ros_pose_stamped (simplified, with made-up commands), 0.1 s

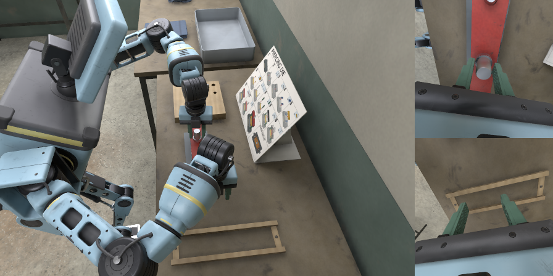R 510 -269 1003, 0 0 -100, 100 0 0, 60. L 481 10 975, 0 0 -100, 99 -13 0, 34. Base. Camera 446 -709 1757, 7 66 -75, 99 -11 -1
right_pose: {position: {x: 0.5105, y: -0.2690, z: 1.0027}, orientation: {x: 0.707, y: 0.707, z: 0.001, w: 0.000}}
right_gripper: {position: 0.0600}
left_pose: {position: {x: 0.4811, y: 0.0100, z: 0.9749}, orientation: {x: 0.750, y: 0.661, z: 0.001, w: 0.000}}
left_gripper: {position: 0.0336}
base: {forward: 0.0000, left: 0.0000, turn_left: 0.000}

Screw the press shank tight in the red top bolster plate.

right_pose: {position: {x: 0.5105, y: -0.2688, z: 1.0027}, orientation: {x: 0.707, y: 0.707, z: 0.001, w: 0.000}}
left_pose: {position: {x: 0.4810, y: 0.0099, z: 0.9744}, orientation: {x: 0.890, y: 0.457, z: 0.001, w: 0.000}}
left_gripper: {position: 0.0032}
